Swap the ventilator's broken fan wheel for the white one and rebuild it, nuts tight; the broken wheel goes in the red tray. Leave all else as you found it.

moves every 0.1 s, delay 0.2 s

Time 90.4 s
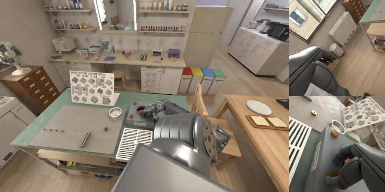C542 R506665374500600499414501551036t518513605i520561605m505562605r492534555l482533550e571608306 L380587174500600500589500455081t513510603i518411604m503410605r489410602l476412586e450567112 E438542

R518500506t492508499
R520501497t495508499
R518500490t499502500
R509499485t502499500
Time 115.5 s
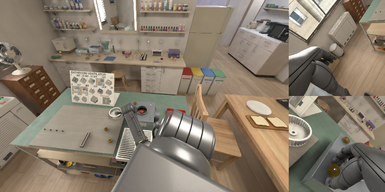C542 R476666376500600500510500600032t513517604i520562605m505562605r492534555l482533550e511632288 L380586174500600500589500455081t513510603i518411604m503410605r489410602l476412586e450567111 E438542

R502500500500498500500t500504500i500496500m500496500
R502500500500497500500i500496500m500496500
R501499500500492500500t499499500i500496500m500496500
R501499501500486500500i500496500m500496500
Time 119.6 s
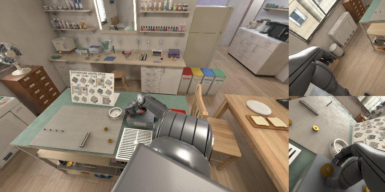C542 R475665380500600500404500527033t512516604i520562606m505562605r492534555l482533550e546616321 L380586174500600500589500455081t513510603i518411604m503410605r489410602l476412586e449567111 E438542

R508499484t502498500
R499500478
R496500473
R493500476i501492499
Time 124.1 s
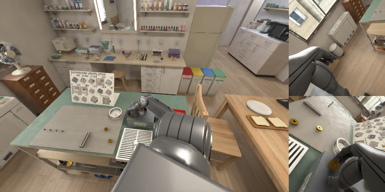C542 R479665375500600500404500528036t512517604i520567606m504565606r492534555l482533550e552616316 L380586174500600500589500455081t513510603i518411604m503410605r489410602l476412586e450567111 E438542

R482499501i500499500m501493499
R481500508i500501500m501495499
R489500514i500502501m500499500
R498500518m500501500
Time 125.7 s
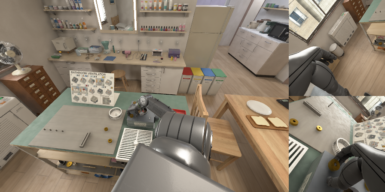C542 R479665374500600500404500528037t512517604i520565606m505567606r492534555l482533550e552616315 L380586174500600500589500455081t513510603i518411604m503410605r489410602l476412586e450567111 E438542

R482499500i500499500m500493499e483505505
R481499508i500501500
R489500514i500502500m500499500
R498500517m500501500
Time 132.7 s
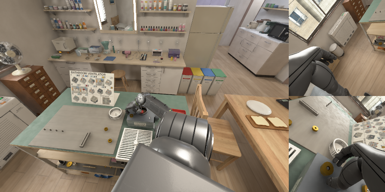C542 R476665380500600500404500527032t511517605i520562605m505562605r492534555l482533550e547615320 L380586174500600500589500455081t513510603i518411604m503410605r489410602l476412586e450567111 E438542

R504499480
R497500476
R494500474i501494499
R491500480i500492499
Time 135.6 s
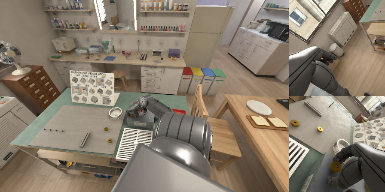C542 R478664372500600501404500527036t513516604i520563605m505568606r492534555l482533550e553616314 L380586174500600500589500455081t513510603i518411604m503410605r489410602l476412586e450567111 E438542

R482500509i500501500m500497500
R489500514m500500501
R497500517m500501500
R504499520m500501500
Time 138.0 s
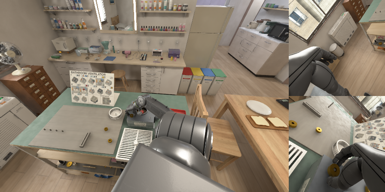C542 R476664376500600500404500527032t512517604i520562605m505562605r492534555l482533550e549616318 L380586174500600500589500455081t513510603i518411604m503410605r489410602l476412586e449567111 E438542

R501500500500499500500
Ri500495500
R501500499500498500500t500503500i500495500m500495500
Ri500495500
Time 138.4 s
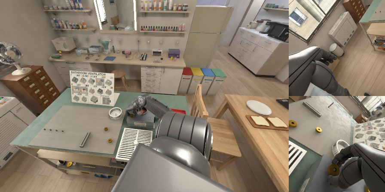C542 R476665376500600500404500527025t513520604i520558605m505558605r492534555l482533550e549616318 L380586174500600500589500455081t513510603i518411604m503410605r489410602l476412586e450567111 E438542

R501500500499498500500t500499500i500499500m499500500
R501500500499495500500t501510498i499495498m500496498r500500499
R501500500500490500500t503521494i498490497m500491496r500500497l500500498
R501499499500479500500t504528489i498486495m500487494
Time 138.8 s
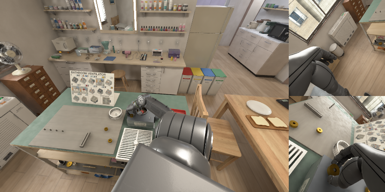C542 R476665376500600500403500524022t512521604i520556605m505556605r492534555l482533550e549615319 L380586174500600500589500455081t513510603i518411604m503410605r489410602l476412586e450567111 E438542

R501499499500466500500i498486495e489489520
R501499499500456501500t503527489i498484494m499486494r500500498l501500498e484481531
R500499499500450501500t504526490r500500498e481471540
R501498500500457501500r500500498l500500498e484469538
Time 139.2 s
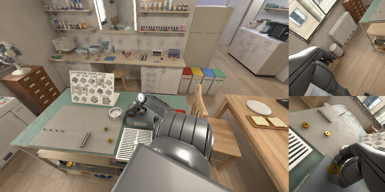C542 R476665376501600500400501492019t511523604i520555605m506555604r492534552l482533547e546612325 L380586174500600500589500455081t513510603i518411604m503410605r489410602l476412586e449567111 E438542

R502497501500473500500t506528489i498486495m499488495r500500498l500500498e491475527
R502496500
R502495500r500500498l500501498e502489508
Re503492505
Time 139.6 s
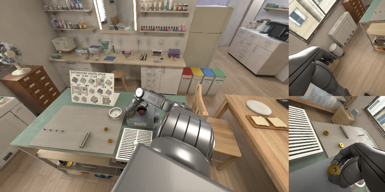C542 R476664376500600500410500456018t511523604i521554605m505553604r492533550l482533545e543603335 L380586174500600500589500455081t513510603i518411604m503410605r489410602l476412586e450567111 E438542

hold
Ri497485495r500501499l500501499
hold
hold
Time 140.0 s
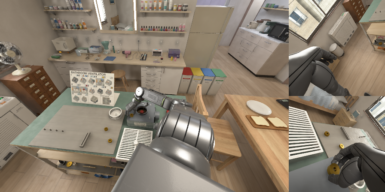C542 R476664376500600500410500456018t512523604i521555605m504553604r492533549l482534544e543602336 L380586174500600500589500455081t513510603i518411604m503410605r489410602l476412586e450567111 E438542

hold
R501499499i497484494r500501499
R501499498
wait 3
R501492499
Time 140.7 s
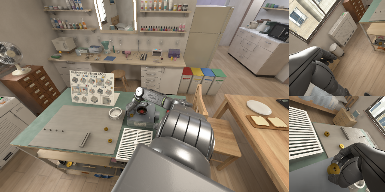C542 R476664376500600500410500456018t512523604i521555605m504553604r492535547l482535543e544601336 L380586174500600500589500455081t513510603i518411604m503410605r489410602l476412586e450567111 E438542

R501484499
R501478499e509486507
R499476498500501500500e510481509
R489478493500505500500e509483507
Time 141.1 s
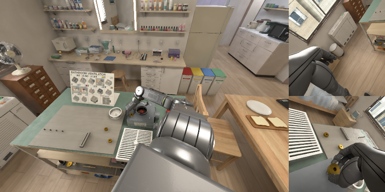C542 R476661376500600500410500456018t512523604i521555605m504553604r492535547l482535543e544601336 L380586174500600500589500455081t513510603i518411604m503410605r489410602l476412586e450567111 E438542

R478483486500510501500e506491503
R466494478500516501500
R457504472500521501500t506527489i496483494m500489496r499501500
R451513469500524501500
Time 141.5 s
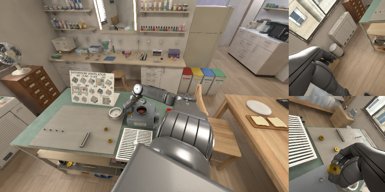C542 R470655372501600500407501464018t512523604i521555605m504553604r492535547l482535543e547596338 L380586174500600500589500455081t513510603i518411604m503410605r489410602l476412586e449567111 E438542

R449519468500525501500
R449523468500525501500
R449526468500525502500
R450528469500525502500t502528488
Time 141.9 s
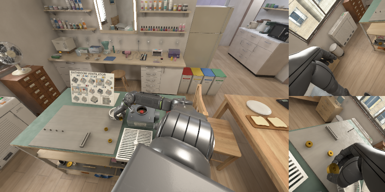C542 R455661362502600500400501490018t515523604i519556605m504552605r491536547l482535543e542603335 L380586174500600500589500455081t513510603i518411604m503410605r489410602l476412586e450567111 E438542

R450529469501526502500
R450530469501526501500t500528489m500491496
R452530470501525501500
R461531475501523501500
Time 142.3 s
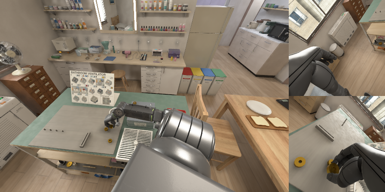C542 R440669354501600499401501515018t515523604i519556605m504552605r491536547l482535543e534612330 L380586174500600500589500455081t513510603i518411604m503410605r489410602l476412586e450567111 E438542

R471530481501520501500
R483528488501514500500
R493524494
R499520498
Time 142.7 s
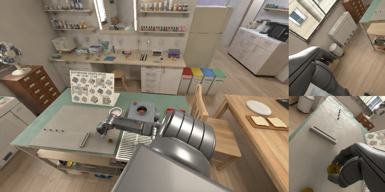C542 R428679346500600499408500540018t513523604i519556605m504553605r491536547l482535543e522622318 L380587174500600500589500455081t513510603i518411604m503410605r489410602l476412586e450567111 E438542

R501515500
hold
R501504500
Rt501527489
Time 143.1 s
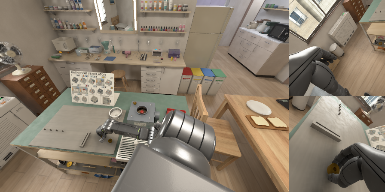C542 R427685345500600500410500543018t513523604i519556605m504553605r491536547l482535543e518625313 L380587174500600500589500455081t513510603i518411604m503410605r489410602l476412586e450567111 E438542

R501500500
hold
hold
Rt504527489m501488495
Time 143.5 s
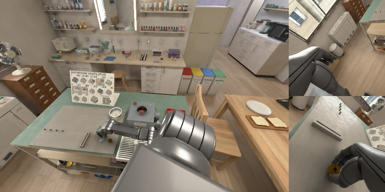C542 R427686345500600500410500543018t510524604i519555605m504554605r491536547l482535543e517625313 L380587174500600500589500455081t513510603i518411604m503410605r489410602l476412586e450567111 E438542

hold
R501500501
hold
hold
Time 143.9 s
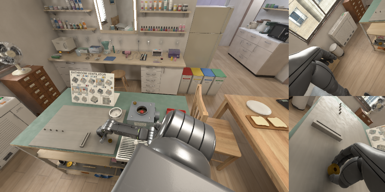C542 R427686345500600500410500543018t510524604i519555605m506554605r491536547l482535543e517625313 L380587174500600500589500455081t513510603i518411604m503410605r489410602l476412586e450567111 E438542

hold
Rt503514496i499492498m500494498
Rt500499500i500499500m500499500
Ri500501500m500501500
Rt500499500i500502500m500502500
Rt500499500i500502500m500502500
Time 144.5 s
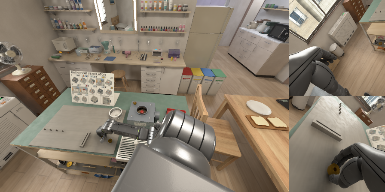C542 R427686345500600500410500543021t510521604i520555606m506555606r491536547l482535543e517625313 L380587174500600500589500455081t513510603i518411604m503410605r489410602l476412586e450567111 E438542

Rt500498500i500503500m500503500
Rt501492500i500508500m500508500r500500501l500499502
Rt502493500i500507500r500498505
Rt502495500r500499504l501498505
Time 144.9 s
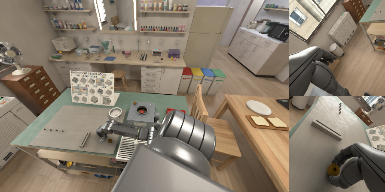C542 R427686345500600500410500543025t510520604i520558606m506557605r491536547l482535543e517625313 L380587174500600500589500455081t513510603i518411604m503410605r489410602l476412586e450567111 E438542

R501499500l500499502
Rr500500502l500500501
Rl500500501
Rr500500502
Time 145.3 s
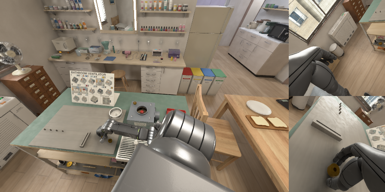C542 R427686345500600500410500543038t512514604i520565606m506564606r491535551l482533547e517625313 L380587174500600500589500455081t513510603i518411604m503410605r489410602l476412586e450567111 E438542

hold
Rr500500502l501500501
Rl501500501
Rl500500501
Rl500500501
R501498500r500499501l500500501
R501492500
R501485500
R502477502
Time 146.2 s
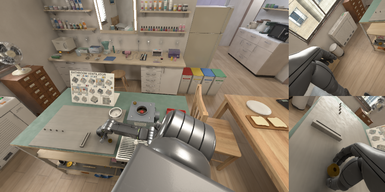C542 R427686345500600500410500543038t512513604i520565606m506565606r491534555l482533549e517625313 L380587174500600500589500455081t513510603i518411604m503410605r489410602l476412586e450567111 E438542

R505472505500502500500
R513470514500505500500
R522470525500510500500
R531472536500514500500
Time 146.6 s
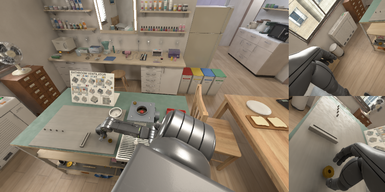C542 R427679346500600500410500544038t512513604i520565606m506565606r491533556l482533550e520624315 L380587174500600500589500455081t513510603i518411604m503410605r489410602l476412586e450567111 E438542

R537474543500517500500
R540475547500518500500
R541476549500518500500
R542476549500519500500
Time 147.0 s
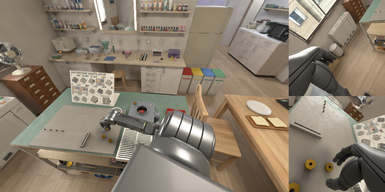C542 R435671356500600500417500556038t512513604i520565606m506565606r491533556l482533550e525622318 L380587174500600500589500454081t513510603i518411604m503410605r489410602l476412586e450567111 E438542

R542476549500519500500
R542477549500519500500
R542479549500519500500
R543484550500519500500
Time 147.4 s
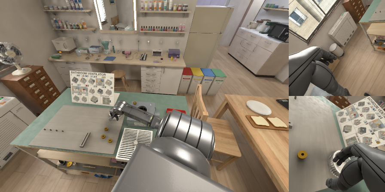C542 R450662374500600500432500574038t512513604i520565606m506565606r491533556l482533550e533618322 L380587174500600500589500455081t513510603i518411604m503410605r489410602l476412586e450567111 E438542

R544488551501519500500
R544491551501519499500
R543492550501518499500
R539493545501517500500
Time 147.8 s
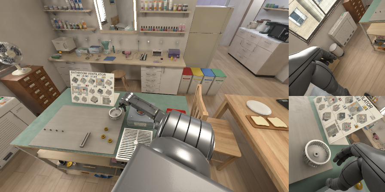C542 R462657388499600499447500585038t512513604i520565606m506565606r491533556l482533550e536615325 L380586174500600500589500455081t513510603i518411604m503410605r489410602l476412586e450567111 E438542

R534494539501515500500
R527496530500512500500
R520497522500508499500
R512498513
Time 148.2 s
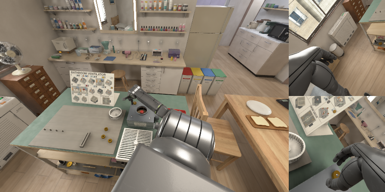C542 R474655404499600500465500594038t512513604i520565606m506565606r491533556l482533550e536612328 L380586174500600500589500455081t513510603i518411604m503410605r489410602l476412586e450567111 E438542

R506499506
R502500502501501500500
R501499500
hold
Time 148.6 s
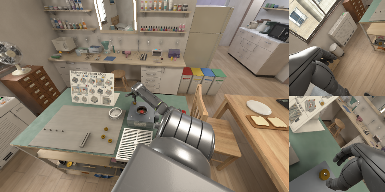C542 R479654410500600500471500596038t512513604i520565606m506565606r491533556l482533550e536611330 L380586174500600500589500455081t513510603i518411604m503410605r489410602l476412586e450567111 E438542

hold
R501507499
R501515499
R501522499
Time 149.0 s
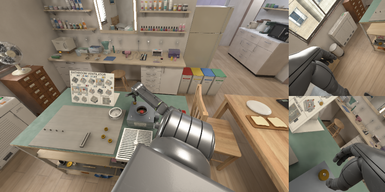C542 R479654410500600500472499596038t512513604i520565606m506565606r491533556l482533550e536611330 L380586174500600500589500455081t513510603i518411604m503410605r489410602l476412586e450567111 E438542

R500524499
R501523499
R501520499
R501513499
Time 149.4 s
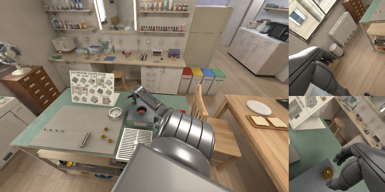C542 R479660410500600500472500596038t512513604i520565606m506565606r491533556l482533550e534612329 L380586174500600500589500455081t513510603i518411604m503410605r489410602l476412586e450567111 E438542

hold
hold
hold
hold
